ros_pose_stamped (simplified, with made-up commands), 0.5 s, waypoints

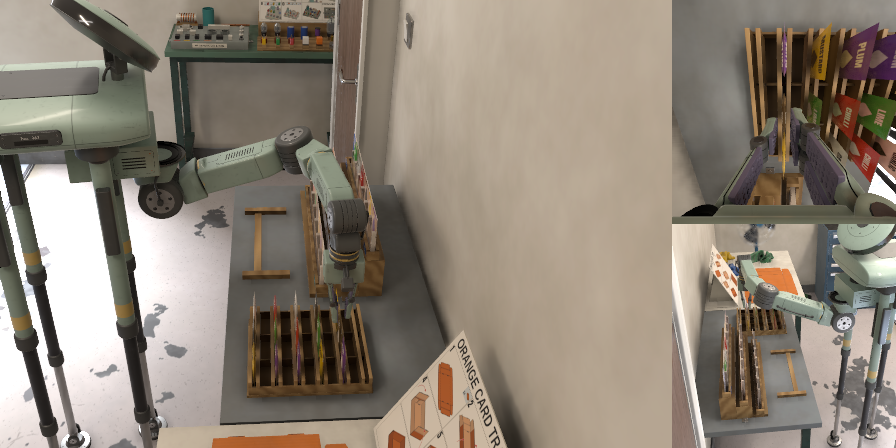R 579 -436 122, 0 0 -100, -99 17 0, 16. Base. Camera 222 -1566 1108, 24 81 -54, 97 -26 4
pose: {position: {x: 0.5793, y: -0.4359, z: 0.1224}, orientation: {x: 0.644, y: -0.765, z: 0.002, w: 0.000}}
gripper: {position: 0.0160}
base: {forward: 0.0000, left: 0.0000, turn_left: 0.000}

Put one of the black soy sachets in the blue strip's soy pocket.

pose: {position: {x: 0.5798, y: -0.4360, z: 0.0965}, orientation: {x: 0.644, y: -0.765, z: 0.001, w: 0.001}}
gripper: {position: 0.0000}
base: {forward: -0.0001, left: 0.0000, turn_left: 0.000}
